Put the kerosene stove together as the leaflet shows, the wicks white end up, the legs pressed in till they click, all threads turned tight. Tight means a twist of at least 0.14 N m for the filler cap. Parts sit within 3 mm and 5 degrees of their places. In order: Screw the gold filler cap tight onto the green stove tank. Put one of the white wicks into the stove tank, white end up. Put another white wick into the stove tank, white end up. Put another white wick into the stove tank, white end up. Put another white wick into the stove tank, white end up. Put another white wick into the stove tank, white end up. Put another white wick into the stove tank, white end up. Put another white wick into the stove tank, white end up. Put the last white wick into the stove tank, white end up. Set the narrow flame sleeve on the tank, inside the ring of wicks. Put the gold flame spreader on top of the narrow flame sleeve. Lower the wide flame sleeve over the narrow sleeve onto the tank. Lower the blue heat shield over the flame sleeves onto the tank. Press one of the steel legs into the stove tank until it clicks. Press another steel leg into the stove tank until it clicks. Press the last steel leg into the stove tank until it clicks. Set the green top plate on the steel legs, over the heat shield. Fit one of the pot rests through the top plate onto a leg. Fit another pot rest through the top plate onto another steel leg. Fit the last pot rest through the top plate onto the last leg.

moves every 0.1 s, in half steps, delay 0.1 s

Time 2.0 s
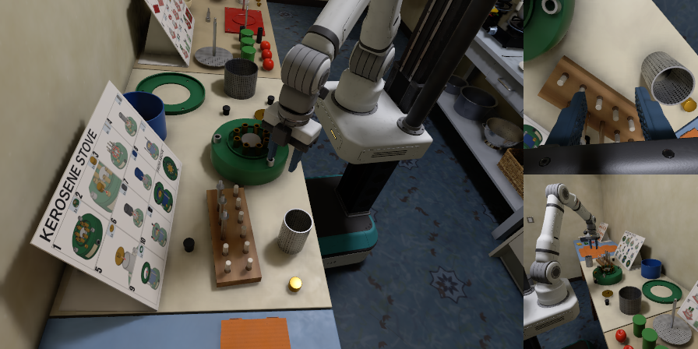C548 R532633378500600500582500443046e576532450

R532552380500474500500
R532552380500474500500
R532554380498472500500
R529560383498472500500
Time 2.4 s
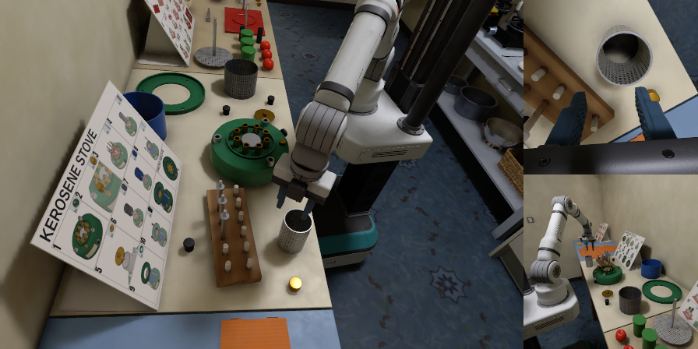C548 R539644353500600501591500459046e574545431

R526568395498476502500
R523578413498482502500
R515576440498490500500
R507570465498496500500
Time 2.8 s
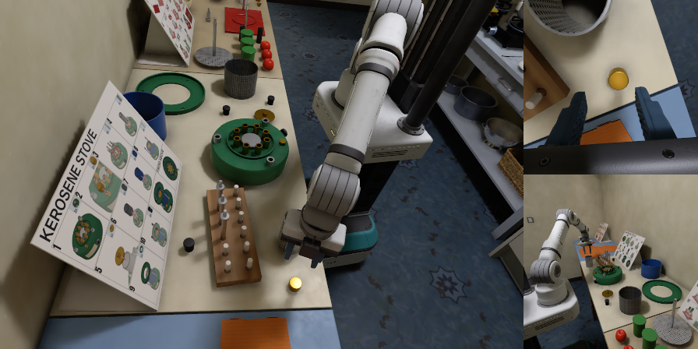C548 R544660332500600501597500474046e574566412

R502554482
R502536492
R498520498
hold
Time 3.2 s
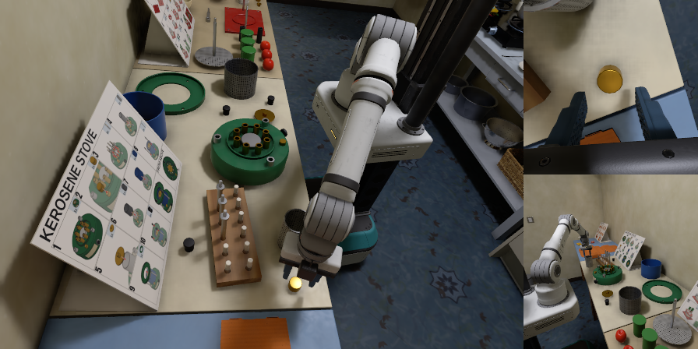C548 R545668329500600500597500474046e573572409

hold
hold
R502508502
R501520504
R501534506
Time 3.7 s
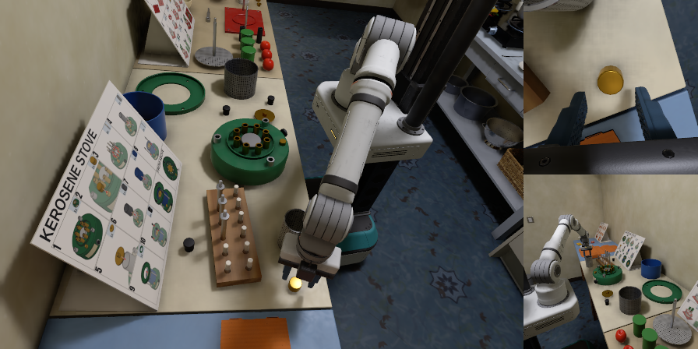C548 R545670330500600500597500474046e573572409

R501540506
R501534504
R500520500
R500508500
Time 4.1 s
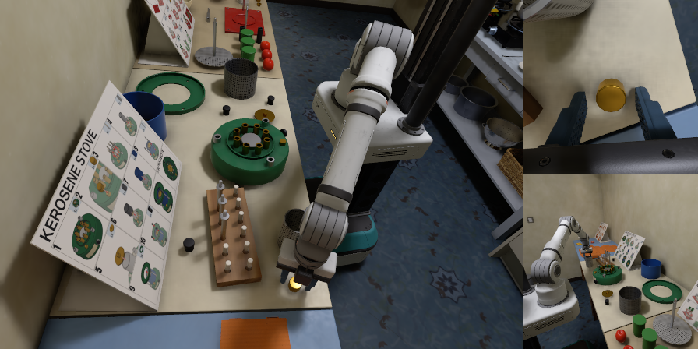C548 R545676331500600500597500474046e573574408

hold
hold
R500500500500498500460
R500500500500498500460
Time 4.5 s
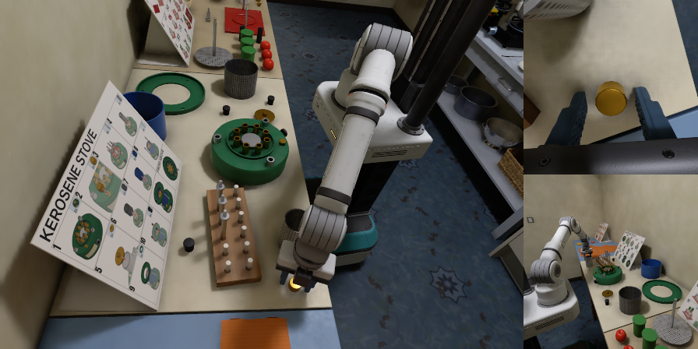C548 R545677331500600500597500474046e572575407

R500500500500500500460
R500500500500502500462
hold
hold
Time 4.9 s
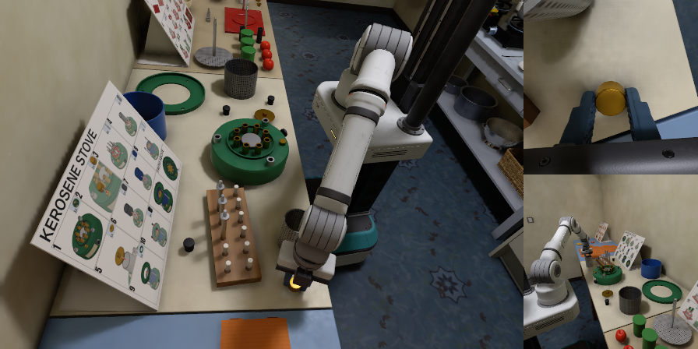C548 R545678330500600500597500474029e572575407

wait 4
R500488500
R500472500
R500444500
R501420504
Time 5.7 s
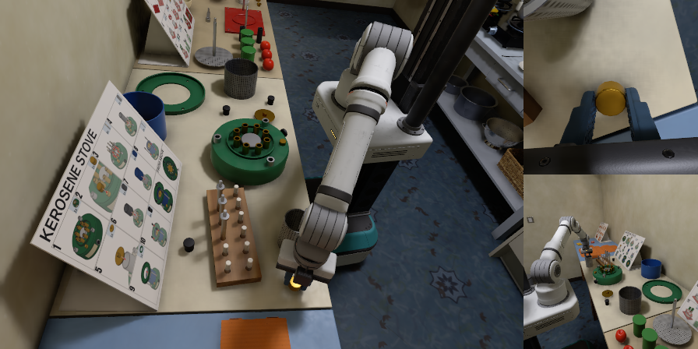C548 R545675330500600500597500474028e573574408

R499398516
R497388532500496500500
R496402558500474500500
R497426583502450500500
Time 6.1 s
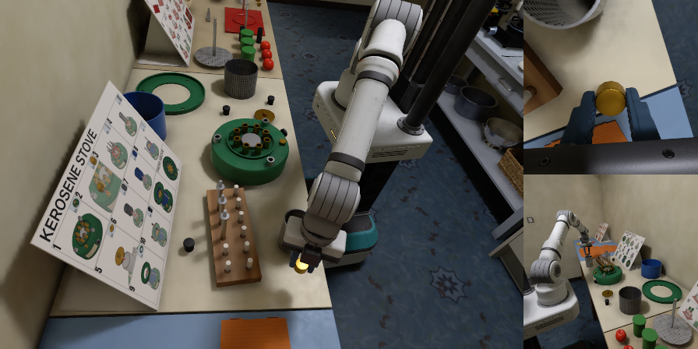C548 R544653335500600499597500477028e575558418

R495456603502432500500
R493474611502426498500
R494488615502424498500
R494492615502422500500
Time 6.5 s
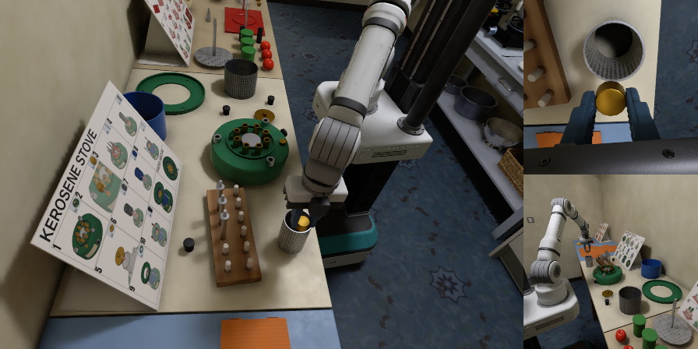C548 R544645353500600499598500518028e576545430

R494494617502422500500
R492494617502422500500
R492494615500424500500
R494494615500424500500
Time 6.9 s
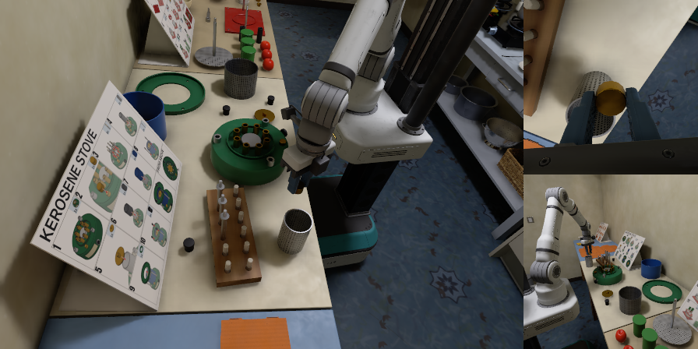C548 R542644377500600500574500568028e578534445

R494494615502422500500
R494494615502422500500
R494494615502422500500
R494496615502424500500
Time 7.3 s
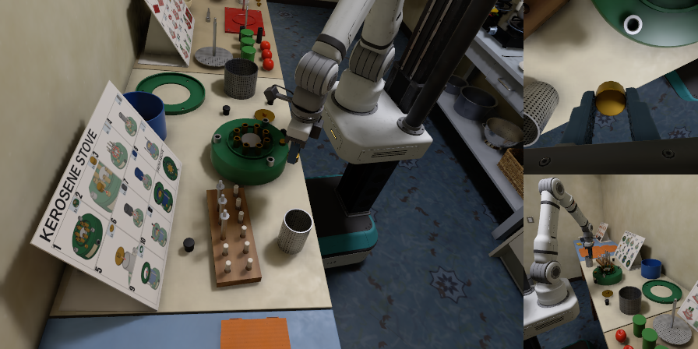C548 R541643401500600499527500596028e581527461

R493502609502426500500
R493512601502432500500
R495524581502458500500
R498532557502484500500
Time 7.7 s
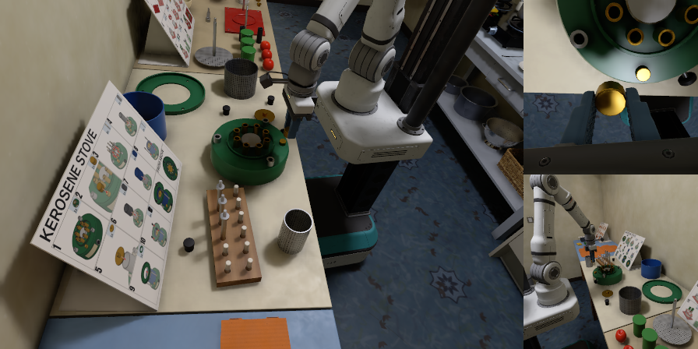C548 R539644424501600500476501597028e586522473

R498530530
R498524512
R500512502
hold
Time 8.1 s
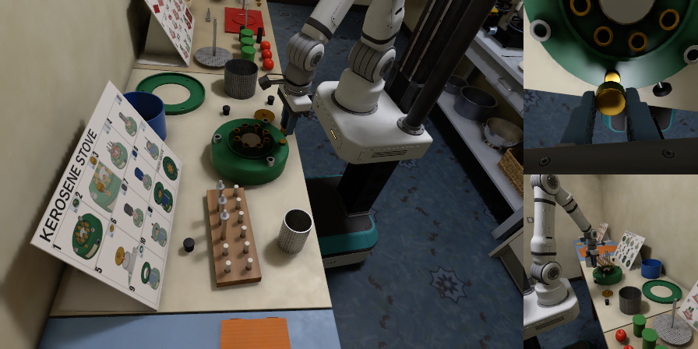C548 R539650432500600500469500595028e584523474

hold
hold
R500508502
R500518502
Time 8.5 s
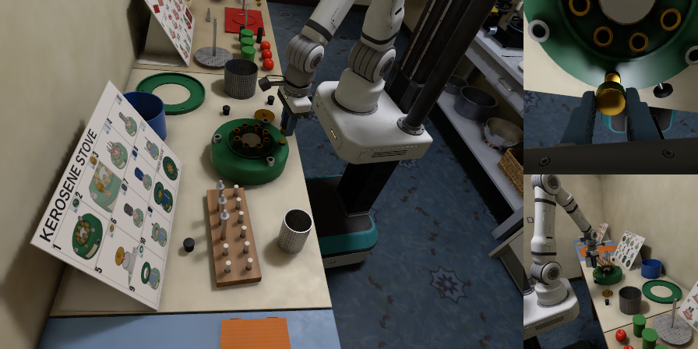C548 R539650432500600500469500595028e583523473

R498524502
R498526502
R500524502
R500520502
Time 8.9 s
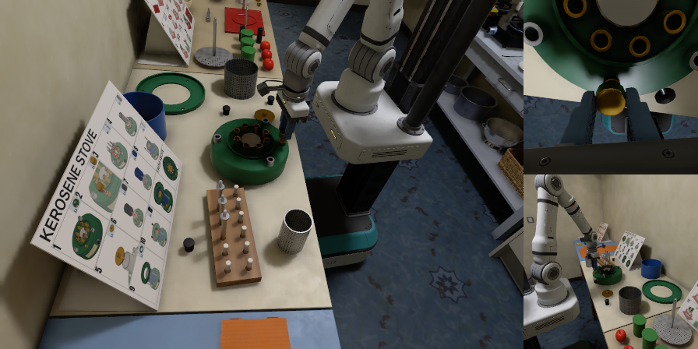C548 R539655432500600501469500595028e581524471

R500516502
R500516500
R500514500
R500512500
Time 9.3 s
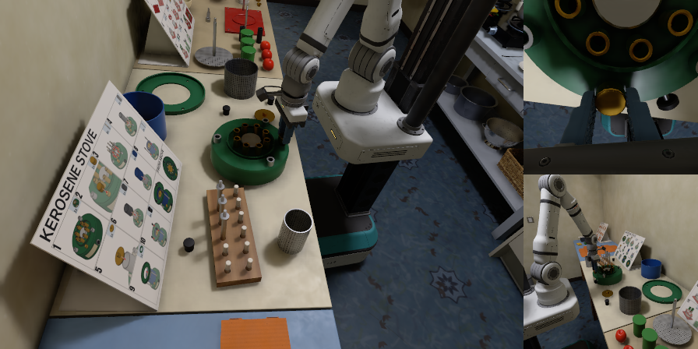C548 R538659432500600501469500595028e577525468

R500508500
hold
hold
R500504500500526500500
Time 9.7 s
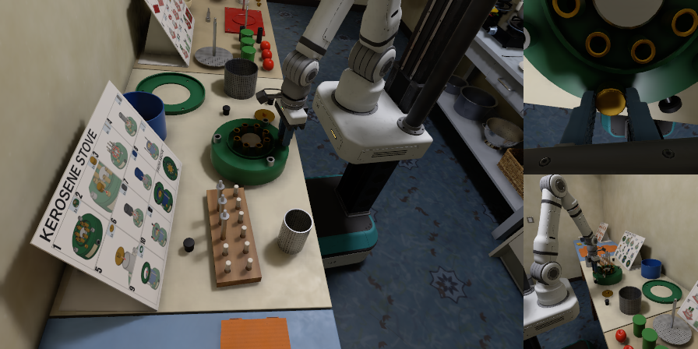C548 R539660432500600500469500595028e577526468

R500504500500554500500
R500504500500582500500
R500504500500600500500
R500504500500610500500
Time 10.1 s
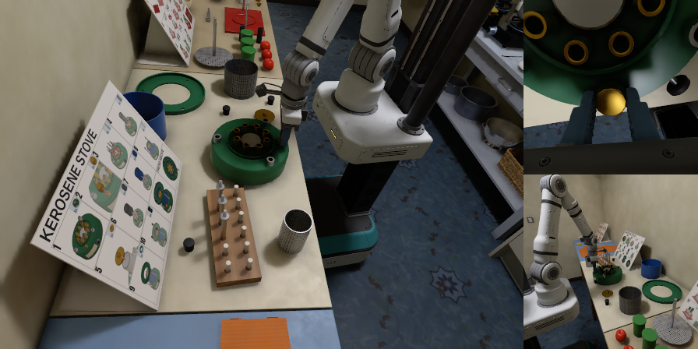C548 R539660432500600500511500599028e577526468

R500504502500612500500
R500504502500612502500
R500504502500610502500
R500504502500610500500
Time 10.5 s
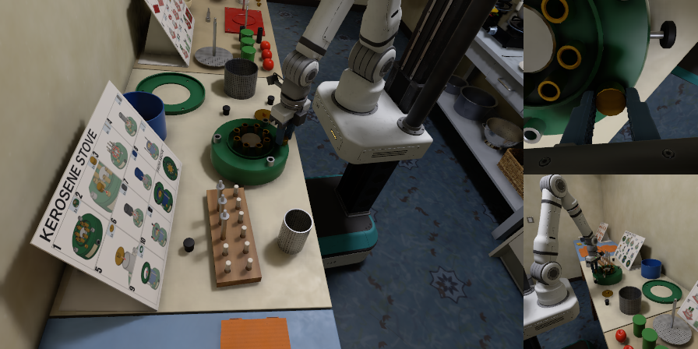C548 R539660432500600500578500562028e577526468

R502504502500612500500
R502504502500612500500
R502504502500612500500
R502504502500612500500
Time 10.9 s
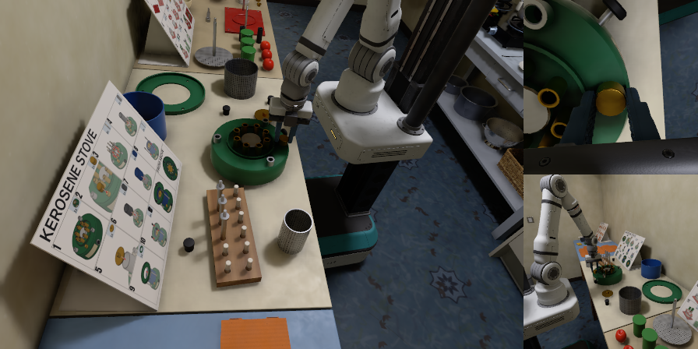C548 R538660432500600500598500479028e577526468

R502504502500612500500
R502504502500610500500
R502504500500610500500
R502504500500612500500
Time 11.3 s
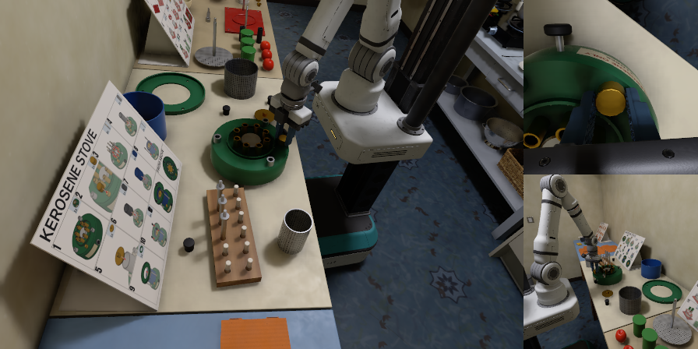C548 R538660432500600500554500416028e577526468

R504504501500612500500
R504504501500612500500
R502504500500610500500
R502504500500610500500
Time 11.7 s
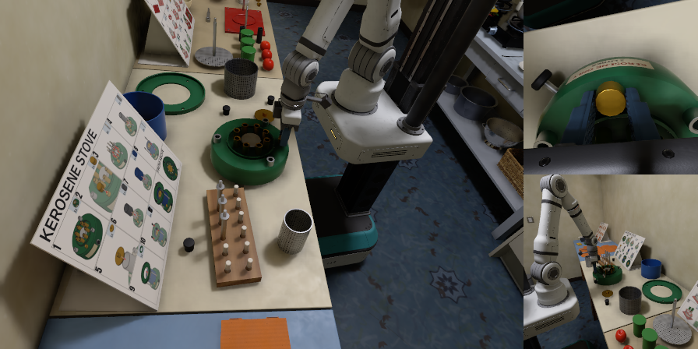C548 R538661432500600500488500401028e577526468

R502504498498612500500
R502504498498612500500
R502504498500612500500
R502504498498610500500
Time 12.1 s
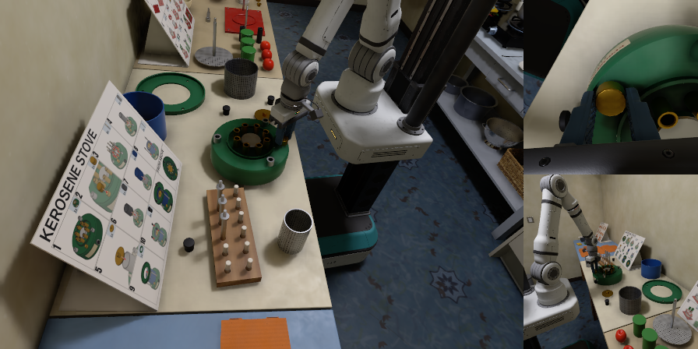C548 R538661432500600501416500446028e577526468

R502504498498610500500
R502504498500612500500
R500504498500610500500
R500504498500594500500
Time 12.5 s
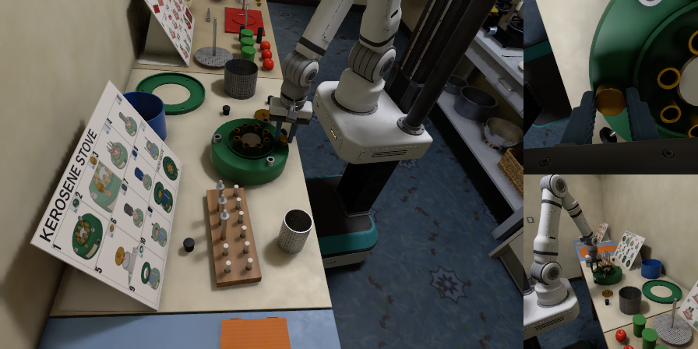C548 R538661432500600500401500512028e577526468

R500504498500574500500
R500504498500542500500
R500504498500516500500
hold
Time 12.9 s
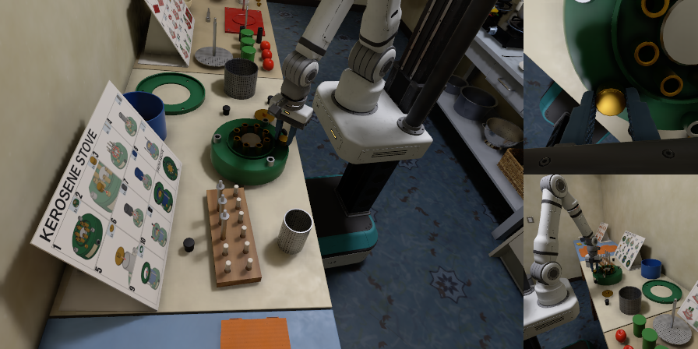C548 R538661432500600500415500553028e577526468

hold
R500504498500500500511
hold
hold
hold
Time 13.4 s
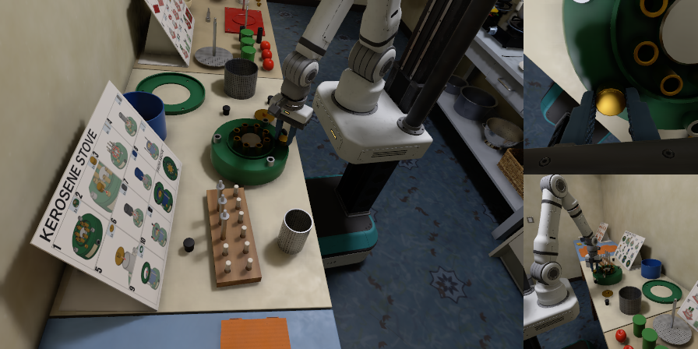C548 R539661432500600500415500553037e576526467

hold
hold
R500500500500486500500
R500500500500460500500
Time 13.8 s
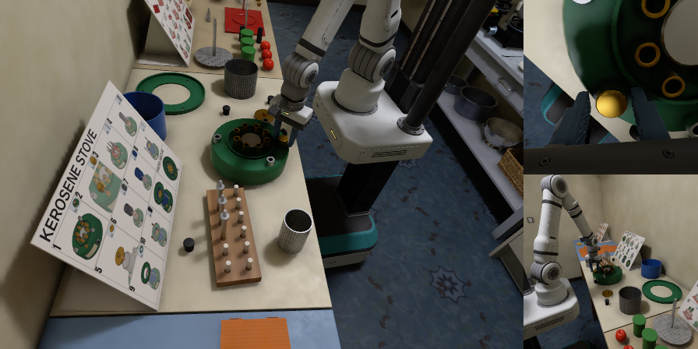C548 R539661432500600500415500552039e576526467

R500500502500430502500
R500498502500404502500
R500498500500390500500
R500500500500384498500
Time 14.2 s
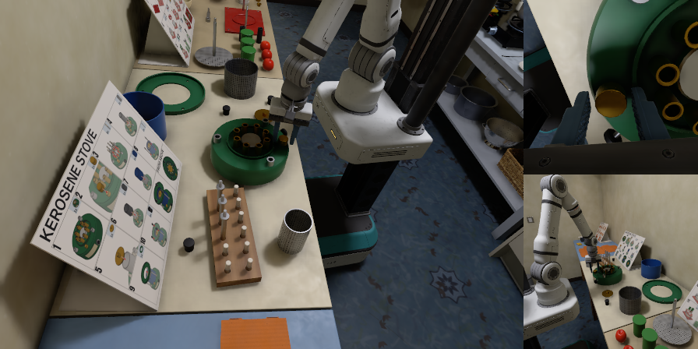C548 R538661432499600500400499500039e577526468

R500500500500384500500
R500500500500384500500
R502500500500384500500
R500500500500384500500
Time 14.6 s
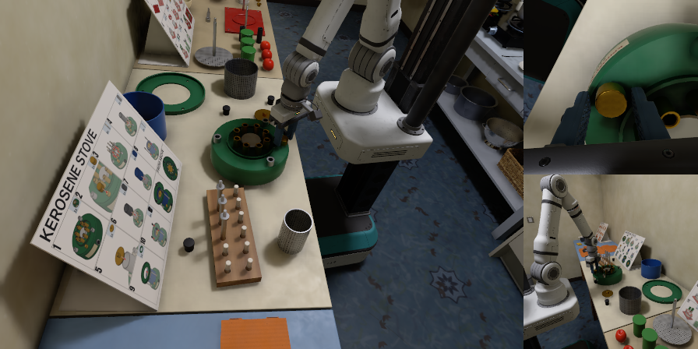C548 R539661432500600500440500420039e577526468

R500498500500384500500
R500498500502384500500
R500500500502384500500
R500500500500384500500
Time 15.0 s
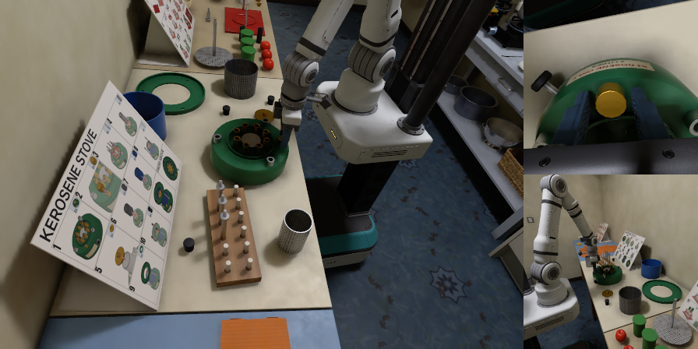C548 R539661432500600500519500402039e577526468

R500500500500386500500
R500500500500386500500
R500500500500384500500
R500500500500384500500
